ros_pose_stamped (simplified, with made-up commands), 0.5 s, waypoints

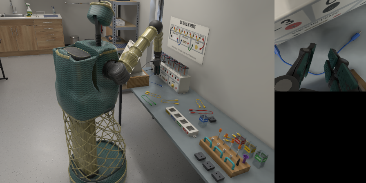R 822 67 102, 4 -6 -100, -88 -48 -1, 32. Base. Camera -786 -1295 957, 62 63 -46, 73 -68 5
pose: {position: {x: 0.8223, y: 0.0667, z: 0.1016}, orientation: {x: 0.860, y: -0.509, z: 0.032, w: 0.014}}
gripper: {position: 0.0316}
base: {forward: 0.0000, left: 0.0000, turn_left: 0.000}

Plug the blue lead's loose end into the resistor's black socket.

pose: {position: {x: 0.7696, y: -0.0237, z: 0.0840}, orientation: {x: 0.690, y: -0.723, z: 0.022, w: 0.022}}
base: {forward: 0.0001, left: 0.0000, turn_left: 0.000}
